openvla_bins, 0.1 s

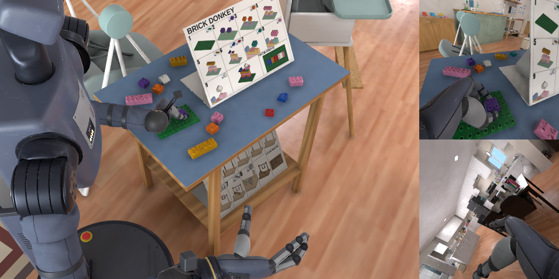R 125 163 879, 51 -71 49, 86 41 -29, 96, tips 15 -12 123, 21 106 124, 4 106 125, -13 107 122, -28 104 102. L -103 -93 1621, 56 20 80, 56 62 -55, 14, tips 15 -26 124, 16 -65 125, 6 -45 63, -10 -42 56, -22 -42 51. Base. Camera 1936, -1 -64 -77

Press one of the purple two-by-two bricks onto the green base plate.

128 128 128 128 128 128 255 128 128 128 128 128 128 128 128 128 128 128 128 128 128 128 128 130 129 128 128 128 0 128 128 128 128 128 128 128 128 128 128 128 128 128 128 128 128 128 128
